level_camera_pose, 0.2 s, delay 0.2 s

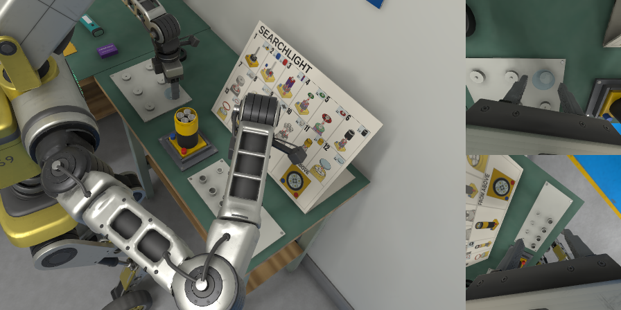R 73 677 405, 0 100 0, -15 0 -99, 80. L -136 816 796, 0 100 0, 40 0 -92, 62. Base. Camera 860, 5 83 56, 100 -6 0
R518669351500600500485500401080 L466704449500600500540500408062 B500500500

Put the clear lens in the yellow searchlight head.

L466708449500600500540500409062
